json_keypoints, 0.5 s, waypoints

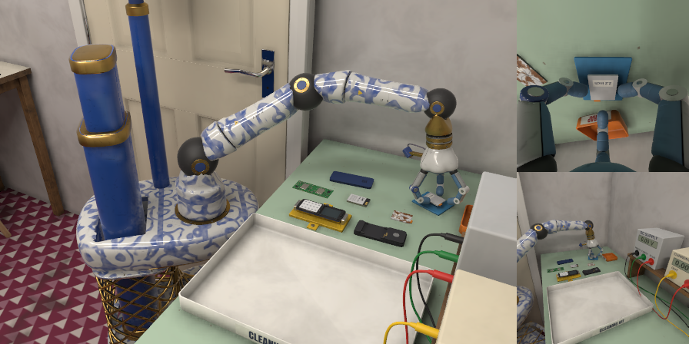R 651 -232 18, 10 -19 -98, 99 0 10, 47, tips 0 -32 132, 27 16 132, -27 16 132. Base. Camera 53 -1119 698, 13 84 -52, 99 -16 -1
{"arm": {"points": [638.9, -209.0, 134.8, 617.7, -231.6, 14.1, 684.4, -231.6, 21.0], "thumb": [0.0, -31.6, 132.2], "index": [27.2, 16.2, 132.5], "middle": [-27.3, 15.6, 132.4]}, "base": [0.0, 0.0, 0.000]}

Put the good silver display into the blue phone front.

{"arm": {"points": [638.9, -209.0, 134.9, 622.6, -231.7, 14.8, 679.4, -231.6, 20.6], "thumb": [0.0, -26.7, 131.8], "index": [23.2, 13.2, 132.5], "middle": [-21.9, 12.9, 132.4]}, "base": [0.1, 0.2, 0.000]}
